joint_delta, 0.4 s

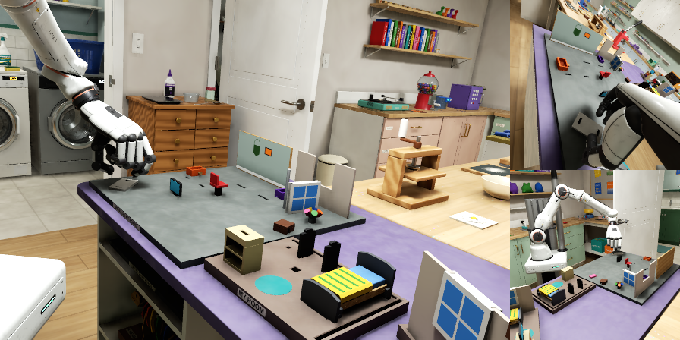R joints -94 28 94 -64 84 94, 158 575 39, 1 0 -100, 99 -12 1, 27, tips 23 33 155, 23 100 156, 9 62 106, -14 57 94, -30 56 84. Torso joints 403. Base. Camera 473 -488 378, 2 97 -26, 100 1 10

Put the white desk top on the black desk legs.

R502501502503492504501t500500499i500499500m500500500r500500500l500500500 B500500500
